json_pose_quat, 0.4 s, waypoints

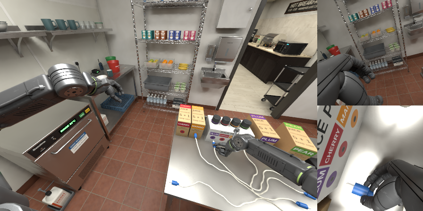R 600 -235 60, 38 72 -57, -10 -59 -80, 12, tips 12 28 104, 19 54 105, 6 51 105, -8 36 47, -18 35 43. L 481 287 429, 31 -31 -90, -92 -33 -21, 32, tips 13 -17 104, 20 -62 105, 5 -62 105, -8 -34 55, -18 -33 50. Base. Camera 139 22 682, 77 20 -61, 25 -97 0
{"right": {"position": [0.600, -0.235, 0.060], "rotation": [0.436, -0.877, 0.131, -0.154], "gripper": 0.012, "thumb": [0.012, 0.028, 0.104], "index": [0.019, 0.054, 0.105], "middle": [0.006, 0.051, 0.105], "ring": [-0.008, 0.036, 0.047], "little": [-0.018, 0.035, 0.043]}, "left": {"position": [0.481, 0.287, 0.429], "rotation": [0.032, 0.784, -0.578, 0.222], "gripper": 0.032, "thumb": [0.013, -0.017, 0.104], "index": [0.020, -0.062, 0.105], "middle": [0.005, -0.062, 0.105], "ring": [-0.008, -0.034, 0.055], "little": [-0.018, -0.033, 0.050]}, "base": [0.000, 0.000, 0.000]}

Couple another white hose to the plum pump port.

{"right": {"position": [0.603, -0.235, 0.060], "rotation": [0.436, -0.876, 0.133, -0.157], "gripper": 0.000, "thumb": [0.014, 0.038, 0.101], "index": [0.018, 0.045, 0.102], "middle": [0.006, 0.049, 0.104]}, "left": {"rotation": [0.033, 0.784, -0.578, 0.223], "middle": [0.005, -0.061, 0.105], "ring": [-0.008, -0.033, 0.055], "little": [-0.017, -0.033, 0.050]}}
